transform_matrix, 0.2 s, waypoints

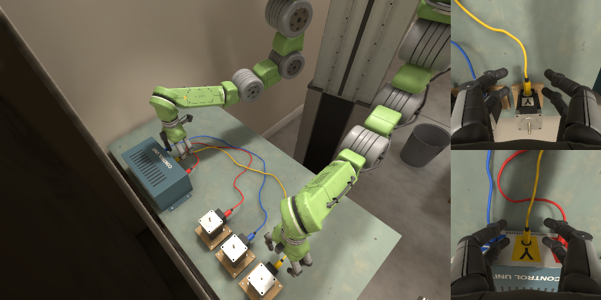R 494 -408 82, 3 -1 -100, 12 99 -1, 60, tips 18 -38 146, 18 38 146, -18 37 146, -18 -38 146. L 602 120 82, 3 -1 -100, 30 95 0, 60, tips 18 38 146, 18 -38 146, -18 -37 146, -18 37 146. Base. Camera 844 163 814, -48 -44 -76, -60 79 -8
right matrix: -0.993 0.117 0.030 0.494 0.117 0.993 -0.010 -0.408 -0.031 -0.007 -0.999 0.082; gripper: 0.060; thumb: 0.018 -0.038 0.146; index: 0.018 0.038 0.146; middle: -0.018 0.037 0.146; ring: -0.018 -0.038 0.146
left matrix: -0.954 0.300 0.026 0.602 0.300 0.954 -0.009 0.120 -0.027 -0.001 -1.000 0.082; gripper: 0.060; thumb: 0.018 0.038 0.146; index: 0.018 -0.038 0.146; middle: -0.018 -0.037 0.146; ring: -0.018 0.037 0.146
base: 0.000 0.000 0.000

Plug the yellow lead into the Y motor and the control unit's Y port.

right matrix: -0.924 0.167 0.345 0.482 0.109 0.977 -0.181 -0.405 -0.367 -0.130 -0.921 0.186; gripper: 0.057; thumb: 0.018 -0.037 0.147; index: 0.018 0.036 0.146; ring: -0.018 -0.036 0.146
left matrix: -0.882 0.276 0.382 0.537 0.277 0.959 -0.054 0.134 -0.381 0.058 -0.923 0.164; gripper: 0.056; thumb: 0.018 0.036 0.147; index: 0.018 -0.036 0.147; middle: -0.018 -0.036 0.146
